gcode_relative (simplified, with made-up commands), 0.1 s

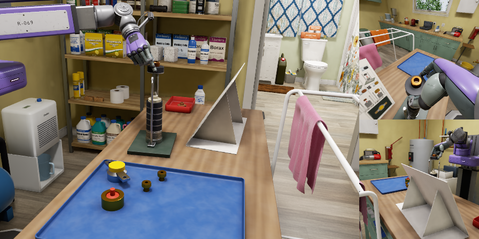R 621 213 295, 51 13 -85, 24 -97 0, 28, tips 16 12 122, 15 79 123, 7 33 70, -8 29 65, -16 31 56. Base. Camera 908 -838 503, -17 92 -34, 98 19 5

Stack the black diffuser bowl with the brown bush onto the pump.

G91 G1 X-0.2 Y-0.2 Z-2.5 A0.0 B0.0 C0.0 S12.8
